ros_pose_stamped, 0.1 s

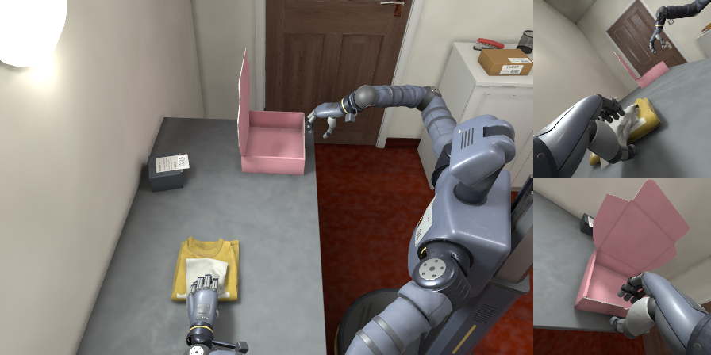R 524 -287 965, 17 0 -99, 98 1 17, 39, tips 15 20 124, 21 74 125, 4 74 125, -13 75 122, -28 76 109. L 609 368 838, 27 -61 -74, -30 68 -67, 58, tips 15 -11 124, 21 -83 125, 4 -83 125, -12 -84 122, -28 -86 110. Base. Camera 255 853 1879, 27 -66 -70, -92 -39 1
right_pose: {position: {x: 0.5244, y: -0.2873, z: 0.9651}, orientation: {x: 0.701, y: 0.708, z: 0.062, w: 0.060}}
right_gripper: {position: 0.0393}
right_thumb: {thumb_x: 0.0146, thumb_y: 0.0196, thumb_z: 0.1243}
right_index: {index_x: 0.0212, index_y: 0.0739, index_z: 0.1251}
right_middle: {middle_x: 0.0037, middle_y: 0.0740, middle_z: 0.1253}
right_ring: {ring_x: -0.0126, ring_y: 0.0748, ring_z: 0.1215}
right_little: {little_x: -0.0280, little_y: 0.0763, little_z: 0.1094}
left_pose: {position: {x: 0.6089, y: 0.3685, z: 0.8382}, orientation: {x: -0.192, y: 0.914, z: -0.351, w: 0.074}}
left_gripper: {position: 0.0577}
left_thumb: {thumb_x: 0.0149, thumb_y: -0.0106, thumb_z: 0.1245}
left_index: {index_x: 0.0211, index_y: -0.0832, index_z: 0.1253}
left_middle: {middle_x: 0.0041, middle_y: -0.0833, middle_z: 0.1251}
left_ring: {ring_x: -0.0124, ring_y: -0.0838, ring_z: 0.1216}
left_little: {little_x: -0.0278, little_y: -0.0856, little_z: 0.1096}
base: {forward: 0.0000, left: 0.0000, turn_left: 0.000}

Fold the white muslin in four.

right_pose: {position: {x: 0.5243, y: -0.2872, z: 0.9651}, orientation: {x: 0.701, y: 0.708, z: 0.062, w: 0.060}}
right_gripper: {position: 0.0392}
right_thumb: {thumb_x: 0.0147, thumb_y: 0.0196, thumb_z: 0.1244}
right_index: {index_x: 0.0211, index_y: 0.0730, index_z: 0.1251}
right_middle: {middle_x: 0.0037, middle_y: 0.0732, middle_z: 0.1253}
right_ring: {ring_x: -0.0126, ring_y: 0.0747, ring_z: 0.1215}
right_little: {little_x: -0.0280, little_y: 0.0765, little_z: 0.1094}
left_pose: {position: {x: 0.6126, y: 0.3612, z: 0.8381}, orientation: {x: -0.192, y: 0.914, z: -0.351, w: 0.074}}
left_gripper: {position: 0.0585}
left_thumb: {thumb_x: 0.0150, thumb_y: -0.0104, thumb_z: 0.1245}
left_index: {index_x: 0.0210, index_y: -0.0832, index_z: 0.1253}
left_middle: {middle_x: 0.0041, middle_y: -0.0835, middle_z: 0.1251}
left_ring: {ring_x: -0.0124, ring_y: -0.0840, ring_z: 0.1216}
left_little: {little_x: -0.0274, little_y: -0.0850, little_z: 0.1097}
